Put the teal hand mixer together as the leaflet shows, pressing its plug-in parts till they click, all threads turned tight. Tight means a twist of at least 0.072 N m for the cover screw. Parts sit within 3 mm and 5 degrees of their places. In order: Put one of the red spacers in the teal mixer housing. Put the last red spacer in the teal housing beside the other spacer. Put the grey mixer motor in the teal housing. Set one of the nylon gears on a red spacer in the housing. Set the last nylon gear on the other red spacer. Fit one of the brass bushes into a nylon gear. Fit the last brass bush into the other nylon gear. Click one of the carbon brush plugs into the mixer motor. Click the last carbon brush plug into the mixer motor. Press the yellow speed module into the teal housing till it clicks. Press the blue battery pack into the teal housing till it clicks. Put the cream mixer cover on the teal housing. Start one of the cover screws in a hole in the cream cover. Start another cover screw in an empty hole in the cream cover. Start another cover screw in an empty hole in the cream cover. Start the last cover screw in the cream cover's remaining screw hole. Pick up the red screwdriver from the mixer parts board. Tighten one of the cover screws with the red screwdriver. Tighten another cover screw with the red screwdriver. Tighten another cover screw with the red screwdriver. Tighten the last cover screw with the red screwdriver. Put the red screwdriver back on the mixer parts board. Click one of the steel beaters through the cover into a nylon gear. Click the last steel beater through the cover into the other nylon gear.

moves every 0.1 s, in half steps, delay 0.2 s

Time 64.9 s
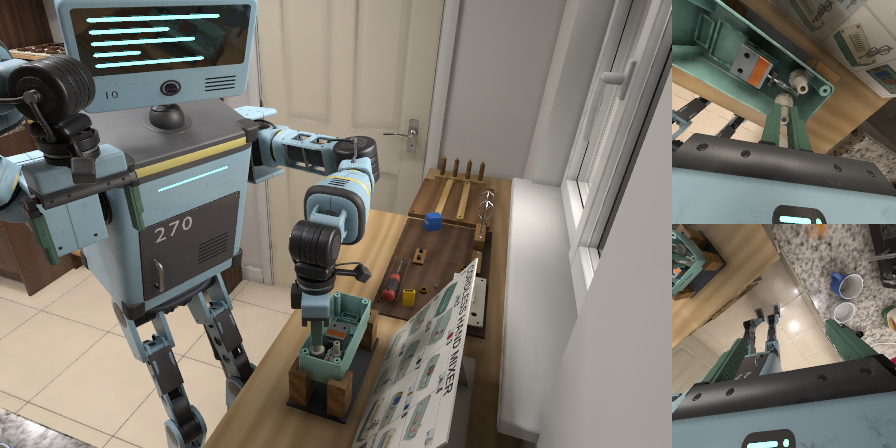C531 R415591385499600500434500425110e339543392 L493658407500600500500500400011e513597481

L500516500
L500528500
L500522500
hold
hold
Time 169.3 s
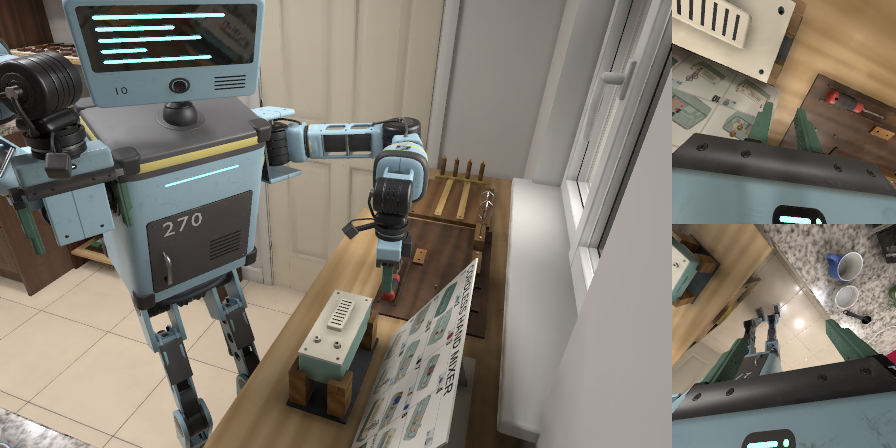C531 R409591389499600500425500434110e334542406 L533655447502600500515500599024e543598523

L592528576501480498500
L592530576501482498500
L590532575501482496500
L590532577501480496500e492508550
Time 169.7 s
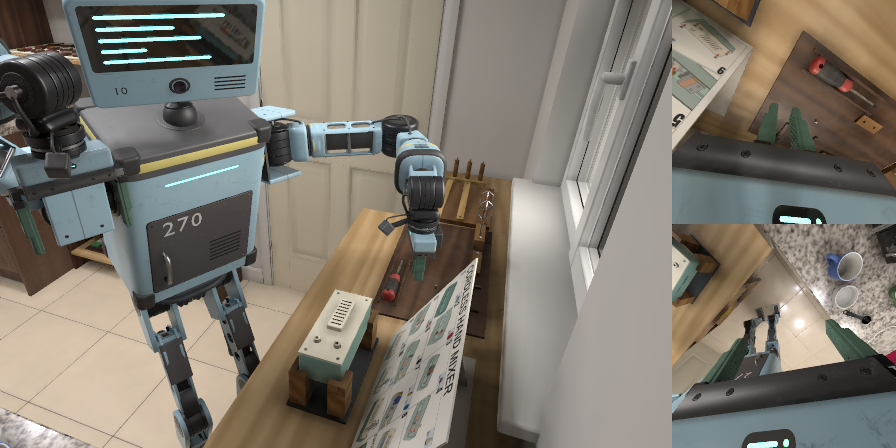C531 R409591389499600500425500434110e334543406 L553661464503600500500500600018e544602541

L592534576501480498500e492506542
L592534574499482498500
L590534575499482496500
L590536575501480496500
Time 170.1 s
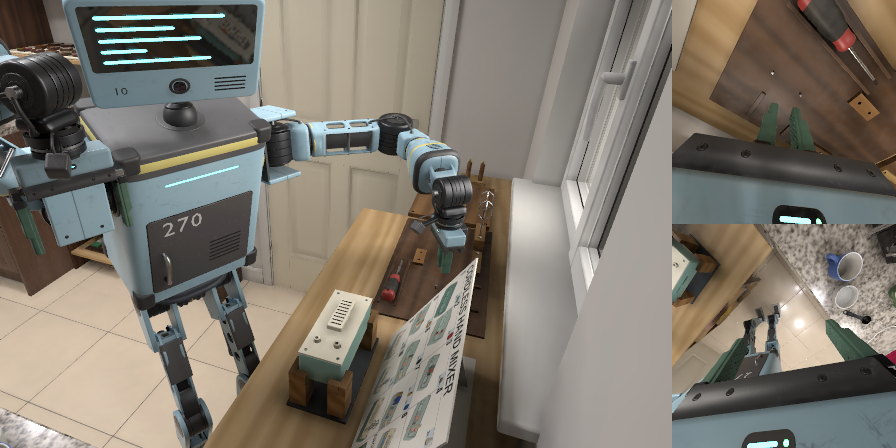C531 R409591389499600500425500434110e334543406 L570667479505600501487500599018e542605552

L587536574501482498500
L582536569501482498500
L564532553501486498500
L544526535501490498500
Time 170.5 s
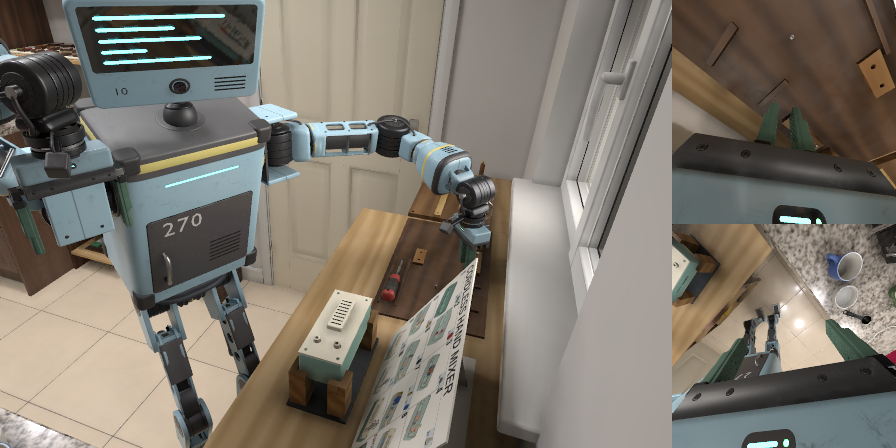C531 R409591390499600500425500434110e334543406 L592676498507600502472500596018e541608555

L522514518
hold
hold
L499500498
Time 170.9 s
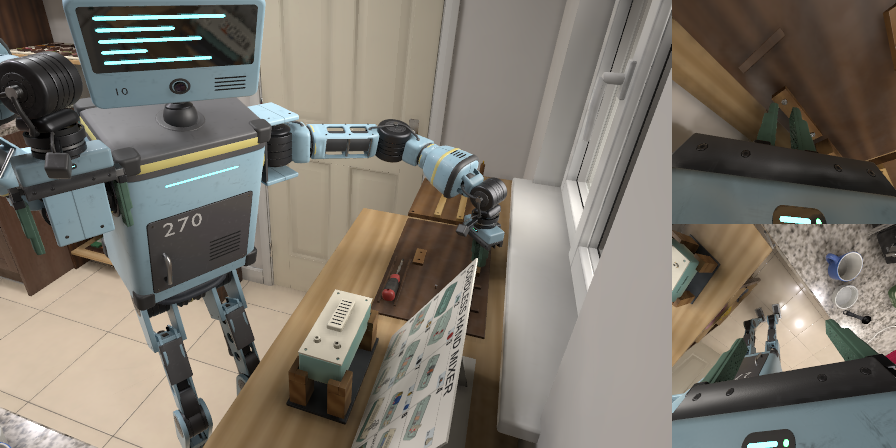C531 R409591389499600500425500434110e334543406 L603681507507600503464499593018e541610554

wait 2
L495510497
L488520493499500498500
L490524495
L496522499
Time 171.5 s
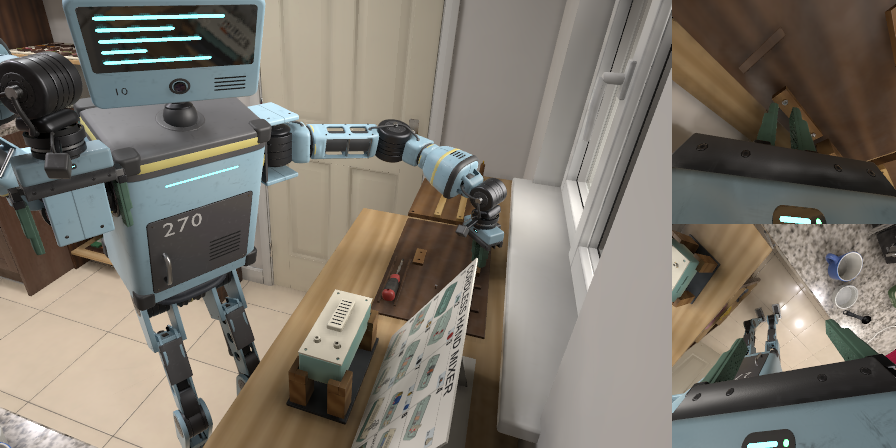C531 R409591389499600500425500434110e334543406 L602682506508600503464500593018e541610554

L498514499
hold
L500504500500500500482
L500504500
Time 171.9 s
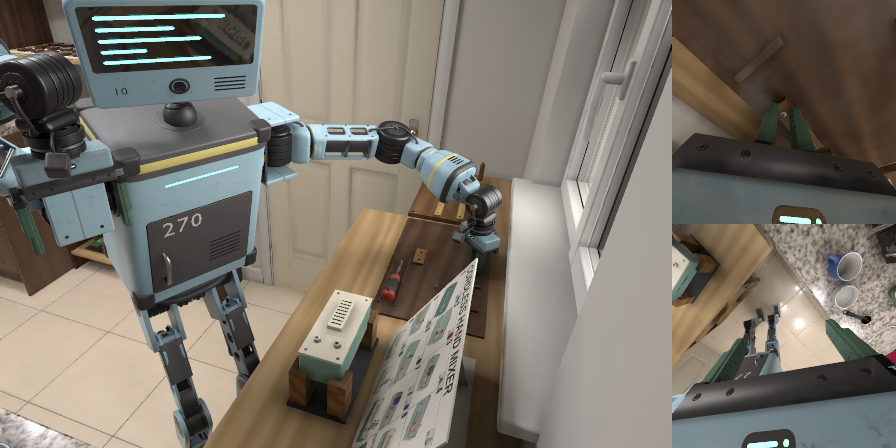C531 R409591389499600500425500434110e334543406 L601686506509600503464500593017e541612554

hold
hold
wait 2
L501488502e500488500
L498472499500498500500
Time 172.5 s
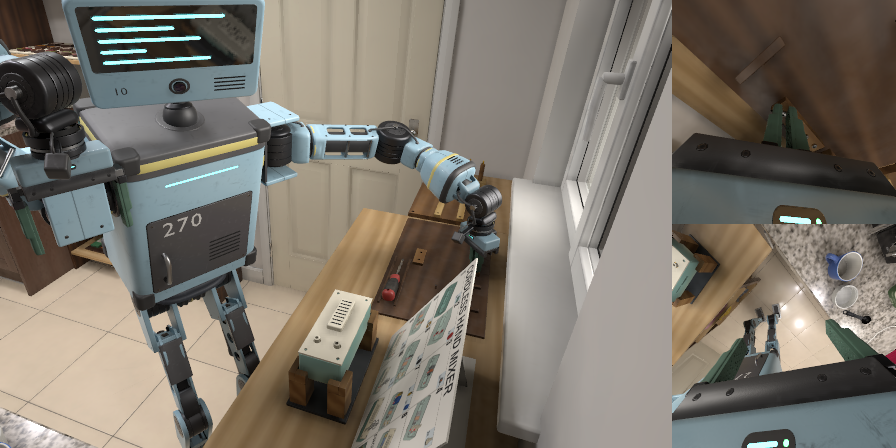C531 R409591389499600500425500434110e334543406 L601686505509600503464500593007e541612554

L483460491498488501500
L459462483501476502500
L434460468500462500500
L414462453500452500500
